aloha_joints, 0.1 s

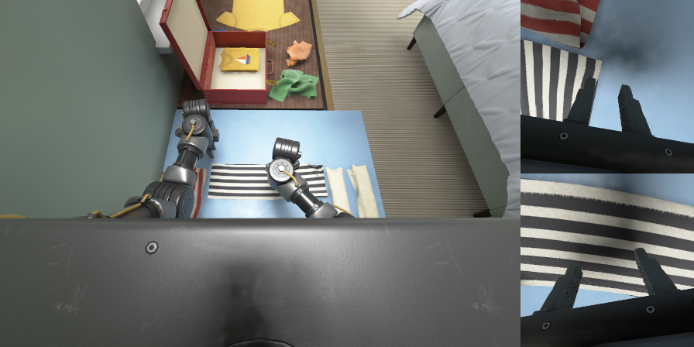R joints 13 -5 -39 80 54 -95 -38, 433 -78 849, 0 0 -100, -40 92 0, 67. L joints 25 -4 -8 66 18 -99 -99, 537 192 871, -13 -3 -99, 99 -2 -13, 30. Torso joints 945. Base. Head 0 66. Camera 110 0 1617, 41 0 -91, 0 -100 0
[0.441, -0.078, -0.144, 1.145, 0.309, -1.727, -1.731, 0.27, 0.223, -0.093, -0.684, 1.390, 0.938, -1.652, -0.662, 0.61, 0.945, 0.000, 0.000, 0.000, -0.002, 1.153]

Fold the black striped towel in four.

[0.441, -0.078, -0.141, 1.141, 0.308, -1.724, -1.733, 0.27, 0.217, -0.122, -0.672, 1.358, 0.861, -1.619, -0.479, 0.63, 0.946, 0.000, 0.000, 0.000, -0.002, 1.153]
